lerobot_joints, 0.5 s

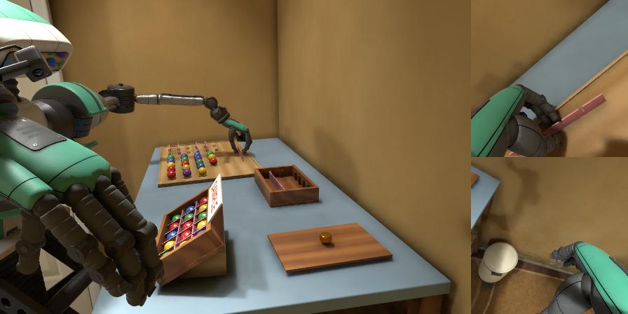R joints 114 82 -75 108 -97 81 -154, 520 -377 216, 0 0 -100, 100 0 0, 96, tips 15 -12 123, 21 106 124, 4 106 125, -13 107 122, -28 104 102. L joints 77 100 -74 78 101 -45 -8, 449 682 32, 1 0 -100, -95 -30 -1, 17, tips 15 -31 124, 24 -62 126, 6 -63 125, -10 -40 66, -21 -39 59. Torso joints 171. Base. Camera 700 -593 377, -20 94 -28, 98 19 -5
{"right_j1.pos": 114.3, "right_j2.pos": 81.9, "right_j3.pos": -75.4, "right_j4.pos": 107.7, "right_j5.pos": -96.6, "right_j6.pos": 81.1, "right_j7.pos": -154.2, "right_grip.pos": 100, "right_thumb_x.pos": 15.0, "right_thumb_y.pos": -12.1, "right_thumb_z.pos": 123.1, "right_index_x.pos": 21.1, "right_index_y.pos": 105.7, "right_index_z.pos": 124.2, "right_middle_x.pos": 4.0, "right_middle_y.pos": 106.4, "right_middle_z.pos": 125.3, "right_ring_x.pos": -12.5, "right_ring_y.pos": 106.7, "right_ring_z.pos": 121.6, "right_little_x.pos": -28.1, "right_little_y.pos": 104.4, "right_little_z.pos": 102.2, "left_j1.pos": 77.5, "left_j2.pos": 100.5, "left_j3.pos": -74.3, "left_j4.pos": 77.6, "left_j5.pos": 101.2, "left_j6.pos": -44.9, "left_j7.pos": -7.5, "left_grip.pos": 18, "left_thumb_x.pos": 14.9, "left_thumb_y.pos": -30.7, "left_thumb_z.pos": 124.5, "left_index_x.pos": 24.1, "left_index_y.pos": -62.2, "left_index_z.pos": 125.6, "left_middle_x.pos": 6.2, "left_middle_y.pos": -63.1, "left_middle_z.pos": 125.3, "left_ring_x.pos": -10.0, "left_ring_y.pos": -40.4, "left_ring_z.pos": 65.9, "left_little_x.pos": -21.1, "left_little_y.pos": -38.8, "left_little_z.pos": 59.5, "t1.pos": 170.6, "forward.pos": 0.0, "left.pos": 0.0, "turn_left.pos": 0.0}

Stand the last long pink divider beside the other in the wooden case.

{"right_j1.pos": 114.3, "right_j2.pos": 81.9, "right_j3.pos": -75.4, "right_j4.pos": 107.7, "right_j5.pos": -96.6, "right_j6.pos": 81.1, "right_j7.pos": -154.2, "right_grip.pos": 100, "right_thumb_x.pos": 14.9, "right_thumb_y.pos": -12.0, "right_thumb_z.pos": 123.1, "right_index_x.pos": 21.1, "right_index_y.pos": 105.6, "right_index_z.pos": 124.2, "right_middle_x.pos": 3.9, "right_middle_y.pos": 106.3, "right_middle_z.pos": 125.3, "right_ring_x.pos": -12.6, "right_ring_y.pos": 106.7, "right_ring_z.pos": 121.6, "right_little_x.pos": -28.2, "right_little_y.pos": 104.3, "right_little_z.pos": 102.2, "left_j1.pos": 77.5, "left_j2.pos": 100.5, "left_j3.pos": -74.3, "left_j4.pos": 77.7, "left_j5.pos": 101.1, "left_j6.pos": -44.8, "left_j7.pos": -7.5, "left_grip.pos": 6, "left_thumb_x.pos": 14.9, "left_thumb_y.pos": -35.7, "left_thumb_z.pos": 124.5, "left_index_x.pos": 24.2, "left_index_y.pos": -55.3, "left_index_z.pos": 125.7, "left_middle_x.pos": 6.2, "left_middle_y.pos": -58.1, "left_middle_z.pos": 125.3, "left_ring_x.pos": -10.0, "left_ring_y.pos": -40.4, "left_ring_z.pos": 65.4, "left_little_x.pos": -20.8, "left_little_y.pos": -39.4, "left_little_z.pos": 58.6, "t1.pos": 170.6, "forward.pos": 0.0, "left.pos": 0.0, "turn_left.pos": 0.0}
